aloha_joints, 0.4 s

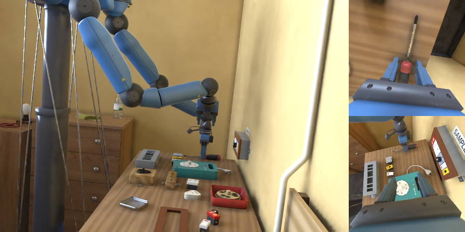R joints -20 27 80 39 -90 115, 560 108 255, 0 67 -75, 100 1 0, 56. L joints 23 35 33 0 -68 -22, 558 418 21, 0 0 -100, -1 100 0, 44. Torso joints 830. Base. Camera 576 -1520 489, -10 99 -14, 99 11 9
[0.400, 0.605, 0.585, -0.002, -1.184, -0.385, 0.47, -0.350, 0.465, 1.396, 0.676, -1.568, 2.015, 0.59, 0.830, 0.000, 0.000, 0.000]

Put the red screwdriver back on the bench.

[0.399, 0.491, 1.014, -0.002, -1.500, -0.385, 0.47, -0.350, 0.466, 1.393, 0.676, -1.567, 2.015, 0.59, 0.830, 0.000, 0.000, 0.000]
